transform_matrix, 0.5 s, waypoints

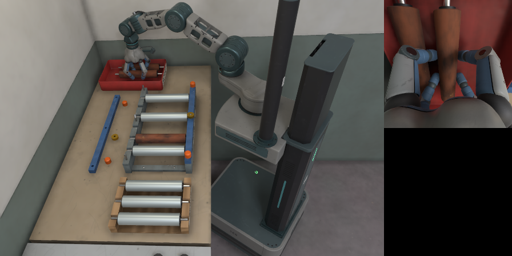R 721 51 27, 0 0 -100, 20 98 0, 58, tips 0 -39 156, 37 0 157, 0 37 157, -39 0 157. Base. Camera -334 914 933, 45 -54 -71, -80 -60 -5
matrix: -0.980 0.197 0.000 0.721 0.197 0.980 0.000 0.051 0.000 0.000 -1.000 0.027; gripper: 0.058; thumb: 0.000 -0.039 0.156; index: 0.037 0.000 0.157; middle: 0.000 0.037 0.157; ring: -0.039 0.000 0.157
base: 0.000 0.000 0.000

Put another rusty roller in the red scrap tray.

matrix: -0.982 0.188 0.007 0.721 0.188 0.982 0.004 0.051 -0.007 0.005 -1.000 0.031; gripper: 0.064; thumb: 0.000 -0.041 0.156; index: 0.040 0.000 0.157; middle: 0.000 0.041 0.157; ring: -0.041 0.000 0.157
